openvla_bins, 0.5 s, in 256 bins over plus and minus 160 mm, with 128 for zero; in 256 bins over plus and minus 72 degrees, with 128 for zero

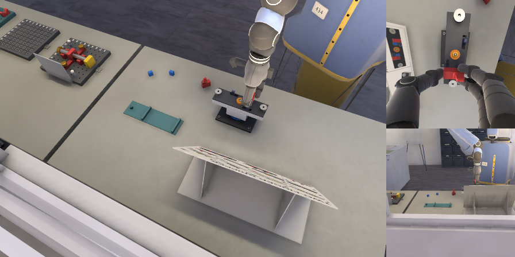R 201 -108 924, 5 53 85, 45 -77 45, 28, tips 0 -25 176, 15 25 178, -15 25 178. Base. Camera 1746, -6 -52 -85

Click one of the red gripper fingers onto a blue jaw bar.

126 131 132 130 128 128 21 128 131 127 128 125 127 128 125 127 128 128 128
